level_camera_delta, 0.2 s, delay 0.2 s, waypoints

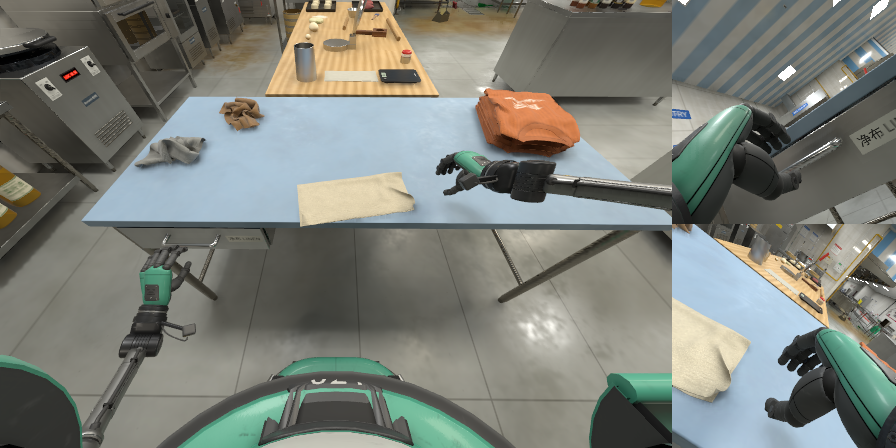R 296 419 460, -13 94 33, -13 -35 93, 45, tips 15 17 124, 21 77 125, 4 77 126, -13 77 122, -28 79 109. L -434 572 307, 1 41 91, 0 91 -41, 36, tips 15 -21 124, 21 -73 125, 4 -72 125, -13 -73 122, -27 -75 109. Base. Head 0 48. Camera 1323, 0 80 60, 100 0 0

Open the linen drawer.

R500500500500500500499t500500500i500499500m500499500r500500500l500500500 L500503508499501500499t500500500i500501500m500501500r500501500l500500500 B500500500 E497498
